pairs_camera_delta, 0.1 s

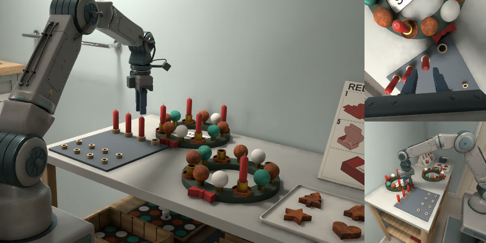R -139 -41 1458, -3 96 29, 39 28 -88, 32. Base. Camera 491, 3 -96 -28

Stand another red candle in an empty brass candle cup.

position x=+2 y=+15 z=+4
